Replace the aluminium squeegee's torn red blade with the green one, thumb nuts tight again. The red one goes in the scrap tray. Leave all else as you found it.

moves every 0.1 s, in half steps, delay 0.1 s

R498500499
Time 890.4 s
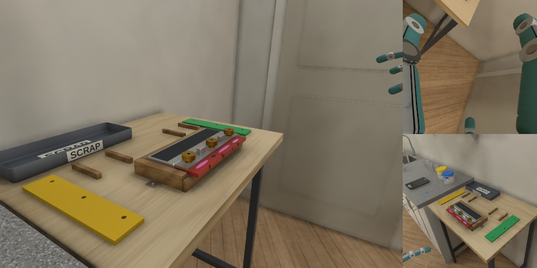C519 R627514403442559557572503569158t500410647i585472647m553573647r447573647l415472647e658376359

B504501500
B515505500
R496498499 B529510501
B540514501
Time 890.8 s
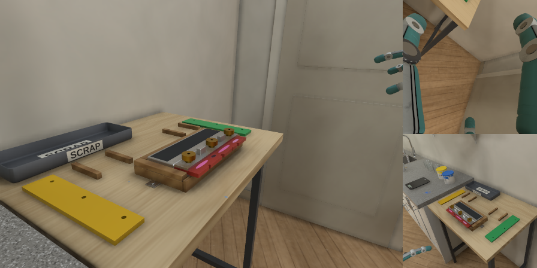C519 R624514403442559557572504569158t500410647i585472647m553573647r447573647l415472647e655377359

B546516501
B547516501
B542514501
B532511500
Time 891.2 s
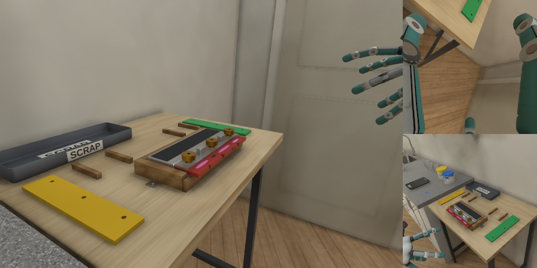C519 R599514400442559556572503570158t500410647i585472647m553573647r447573647l415472647e630376355

B518506500
hold
hold
hold
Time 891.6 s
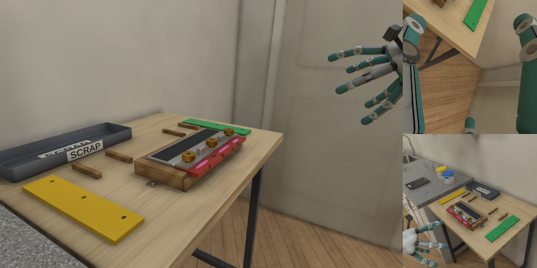C519 R594514399442559557572503570158t500410647i585472647m553573647r447573647l415472647e625376355

hold
hold
hold
hold
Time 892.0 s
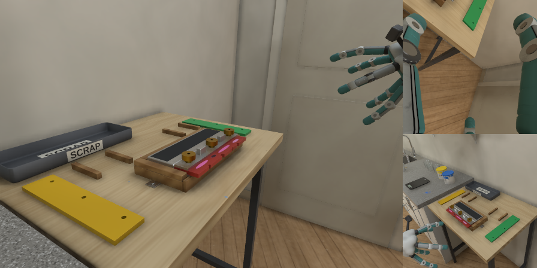C519 R595514399442559556572504570158t500410647i585472647m553573647r447573647l415472647e626376355

hold
R481498497494484494500t500501500i499500500m499499500r501499500l501500500
R458498494486468485500t500504500i496501500m497496500r503496500l504501500
R440500493482454476500t500508500i493502500m496494500r504494500l507502500
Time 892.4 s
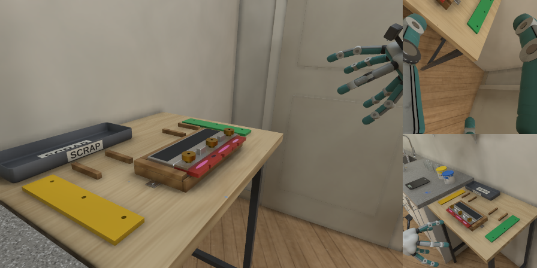C519 R591514398439564546563504578158t500412647i584473647m552571647r448571647l416473647e621374354

R431500492482444469500t500510500i491503500m495492500r505492500l509503500
R426498491485442461500t500510500i490503500m494492500r506492500l510503500
R426498491493444457500t500508500i490504500m494492500r506492500l510504500
R426498488501446455500t500506500i490504500m494492500r506492500l510504500
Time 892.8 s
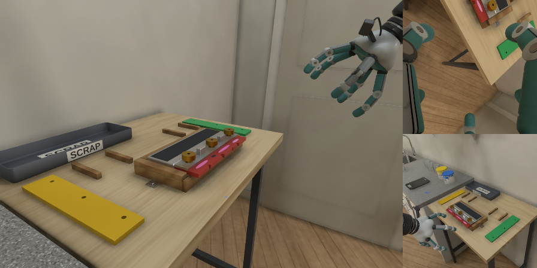C519 R576515396448584514526500597135t500424647i572476647m544561647r455561647l428476647e602368350

R427498487507448454500t500505500i490504500m494491500r506491500l510504500
R427498487514450458500t500506500i490503500m494491500r506491500l510503500
R428500485519454462500t500506500i490503500m494491500r506491500l510503500
R429500484524458468500t500508500i489503500m493491500r507491500l511503500
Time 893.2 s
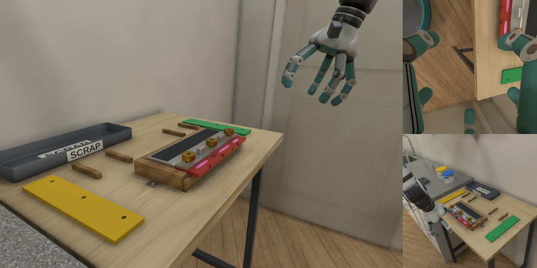C519 R562515393471595507491490599116t500430647i561480647m538552647r462552647l439480647e590365345

R431500485526460476500t500508500i489503500m493491500r507491500l511503500
R441500484523466484500t500509500i489503500m493491500r507491500l511503500
R450502485521472490500t500509500i489504500m493491500r507491500l511504500
R453502488521474495500t500508500i489504500m493491500r507491500l511504500
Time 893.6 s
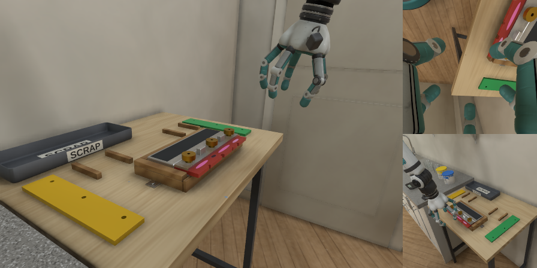C519 R547516390484597520459475588089t500442647i547484647m529540647r471540647l453484647e578364339

R448504487521474497500t500509500i489504500m493490500r507490500l511504500
R442508482519476503500t500510500i489504500m493490500r507490500l511504500
R437510479511480505500t500511500i489504500m493490500r507490500l511504500
R435512478503484507500t500511499i489503499m493491499r507491499l511503499
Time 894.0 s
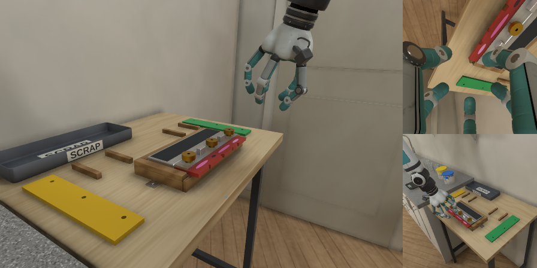C519 R535518387480593530445464575062t500454647i534489647m521529647r479529647l466489647e570365338

R450512481495492504500t500511499i494502499m496495499r504495499l506502499
R467510485491498499500t500511500i495501500m497496500r503496500l505501500
R473510489491500496500t500511500i498501500m499498500r501498500
R473510487491500496500t500506498i488504496m493490496r507490496l512504496
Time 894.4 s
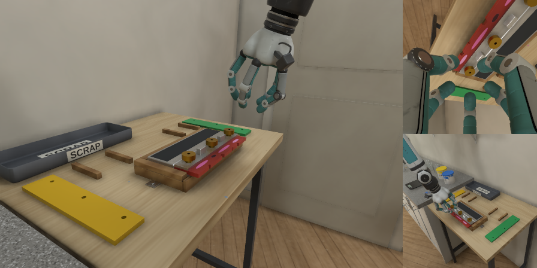C519 R526521384478594525442467574045t500466647i528491647m517523647r483523647l472491647e566367339

R475508488491502496500t500501500i499500500m500499500r500499500l501500500
R476508489492502494500t500502500
R465514484488502492500t500508497i492503496m495493496r505493496l508503496
R442528471481504485500t500500501i503499501m501502501r499502501l497499501
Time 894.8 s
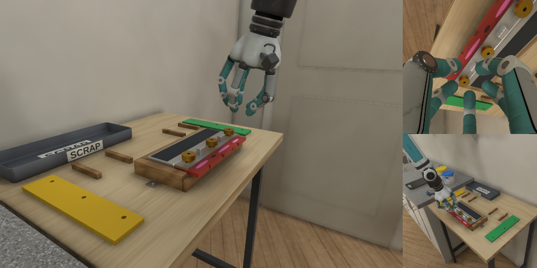C519 R519524380483597517442476578035t500473645i523492646m515520646r485520646l477492646e560370341

R430538465478506483500t500499500i501500500m500501500r500501500l499500500
R434538465481506482500t500497502i507498502m504506502r496506502l493498502
R447530471484504484500
R463520480488504489500i502499501r498502501
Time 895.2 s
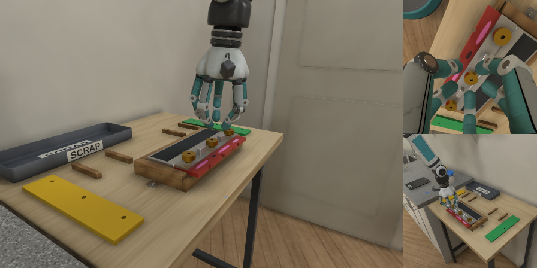C519 R507531374496600505443494582038t500472646i525492646m515521646r485521646l475492646e549377342

R482512488493502493500m501501501
hold
R501500498
hold
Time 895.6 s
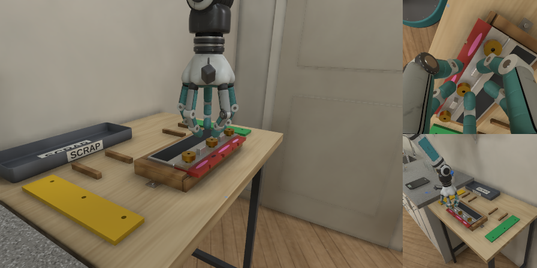C519 R503534371501600500444500583041t500471647i527491647m517523647r483523647l473491646e543382343

hold
hold
R502498501
R503496499
R503496499
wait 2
R496500495500540500500
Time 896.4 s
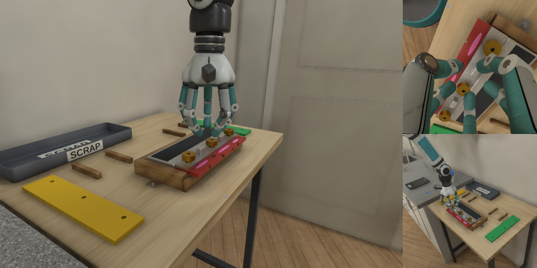C519 R503533371500600500444500583041t500472647i527491647m517523647r483523647l473491646e543382343

R488502489500580500500
R486504485502594501500
R486504485502594501500
R486504485500594500500
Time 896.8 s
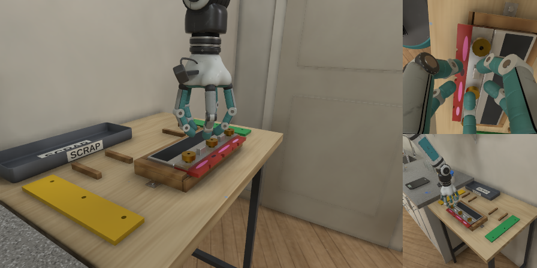C519 R500534369500600500497500600041t500471647i527491647m517523647r483523647l473491646e541383341

R485504487500596500500
R485504487500596500500
R487504487502594501500
R489506488502594501500
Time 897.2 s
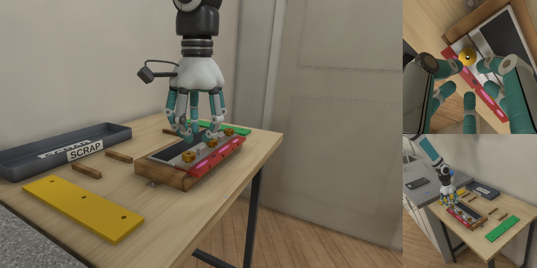C519 R496536366501600500564499577041t500471647i527491647m517523647r483523647l473491646e539384340

R490508491499596502500t500501500m499499500r501500500l501500500
R493512493499596502500
R496514495500594500500
R498514496500590500500
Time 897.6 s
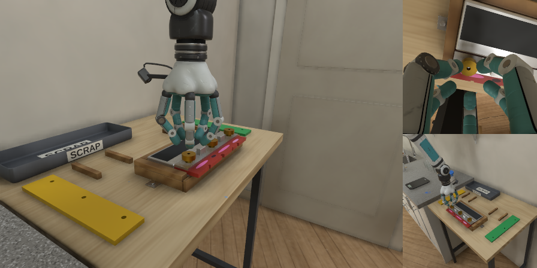C519 R494538364500600500599500516039t500472647i527491647m516522647r484523647l474491646e536387340

R499514497502580501500
R501508498500548500500
R503502499500516500500
hold
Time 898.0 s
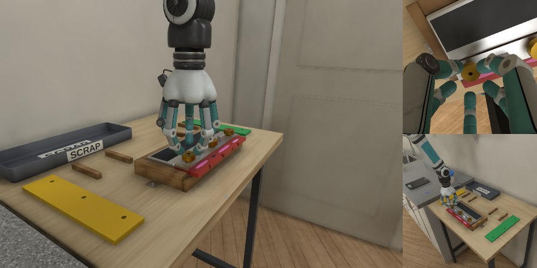C519 R493541364500600500595500469039t500472647i527491647m516522647r484523647l474491646e535388340

hold
R502504501500498500500
R502512504
R502518504
